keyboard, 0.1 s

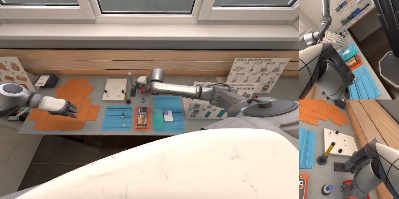R -55 671 466, 0 100 0, -83 0 56, 36, tips 14 24 134, 26 77 135, 6 77 135, -11 43 72. L -406 555 217, 17 98 0, -98 17 0, 0, tips 23 -48 87, 19 -52 135, 6 -47 80, -11 -44 71. Base. Head -18 60. Camera 827, 0 87 50, 100 0 0

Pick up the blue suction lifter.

R> f5 L> d1 f4
